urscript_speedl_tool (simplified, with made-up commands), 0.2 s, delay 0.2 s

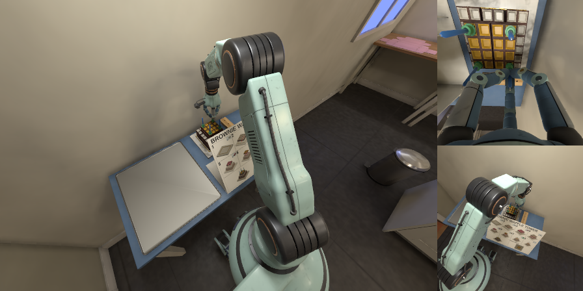R -33 547 613, 0 100 2, -18 -2 98, 1, tips 0 -9 146, 8 4 146, -7 4 146. Base. Camera 700, 0 80 60, 100 0 0

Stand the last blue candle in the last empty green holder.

speedl(in_tool([0.000, 0.000, 0.000, 0.00, 0.00, 0.00]), a=5)
rq_move(249)
set_thumb([0.000, -0.029, 0.010])
set_index([0.033, 0.018, 0.013])
set_middle([-0.031, 0.018, 0.013])
set_base([0.000, 0.000, 0.00])
